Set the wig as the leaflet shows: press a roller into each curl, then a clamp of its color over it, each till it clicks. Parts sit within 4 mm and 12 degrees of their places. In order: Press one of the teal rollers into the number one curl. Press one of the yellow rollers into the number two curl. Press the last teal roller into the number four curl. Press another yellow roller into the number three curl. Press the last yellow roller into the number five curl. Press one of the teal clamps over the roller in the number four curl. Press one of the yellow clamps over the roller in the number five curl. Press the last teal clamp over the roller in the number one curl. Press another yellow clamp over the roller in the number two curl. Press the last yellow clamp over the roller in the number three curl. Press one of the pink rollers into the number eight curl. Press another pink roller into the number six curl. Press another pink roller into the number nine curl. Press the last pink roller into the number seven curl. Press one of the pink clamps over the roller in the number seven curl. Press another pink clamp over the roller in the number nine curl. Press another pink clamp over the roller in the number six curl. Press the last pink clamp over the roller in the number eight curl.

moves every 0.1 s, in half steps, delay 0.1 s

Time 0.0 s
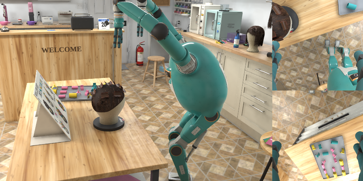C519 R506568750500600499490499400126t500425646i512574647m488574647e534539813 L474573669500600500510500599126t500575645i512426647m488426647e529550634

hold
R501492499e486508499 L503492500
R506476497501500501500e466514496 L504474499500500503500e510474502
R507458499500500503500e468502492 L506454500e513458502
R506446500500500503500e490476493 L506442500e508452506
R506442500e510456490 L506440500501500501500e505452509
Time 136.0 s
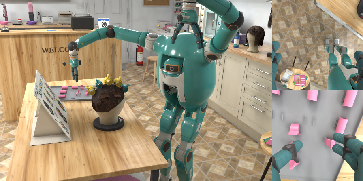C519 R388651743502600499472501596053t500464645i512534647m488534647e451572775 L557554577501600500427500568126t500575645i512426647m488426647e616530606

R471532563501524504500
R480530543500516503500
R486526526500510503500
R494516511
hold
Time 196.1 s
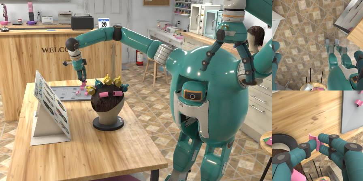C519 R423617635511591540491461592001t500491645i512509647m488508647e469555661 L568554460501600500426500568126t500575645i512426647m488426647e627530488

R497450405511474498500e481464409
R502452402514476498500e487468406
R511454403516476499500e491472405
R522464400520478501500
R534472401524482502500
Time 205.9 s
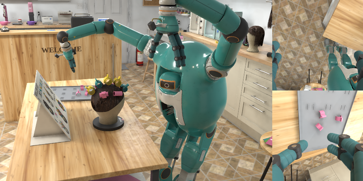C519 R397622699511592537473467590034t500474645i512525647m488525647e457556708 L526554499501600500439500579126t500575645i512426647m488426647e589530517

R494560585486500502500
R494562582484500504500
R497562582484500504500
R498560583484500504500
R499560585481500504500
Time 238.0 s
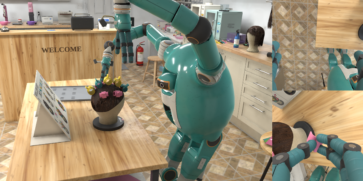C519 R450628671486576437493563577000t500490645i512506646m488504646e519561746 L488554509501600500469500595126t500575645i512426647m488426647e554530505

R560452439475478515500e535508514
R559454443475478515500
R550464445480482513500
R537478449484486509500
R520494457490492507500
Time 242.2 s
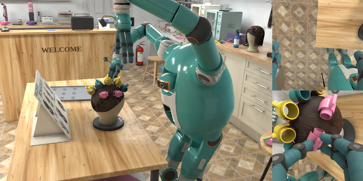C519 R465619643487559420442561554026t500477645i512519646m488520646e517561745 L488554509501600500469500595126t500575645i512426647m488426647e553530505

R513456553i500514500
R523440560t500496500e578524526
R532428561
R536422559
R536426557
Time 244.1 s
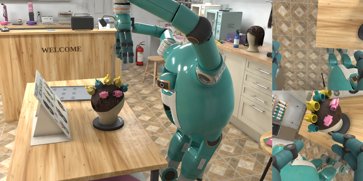C519 R479588669488559420442561554050t500466646i512533647m488533647e549571753 L488554509501600500469500595126t500575645i512426647m488426647e554530505

done
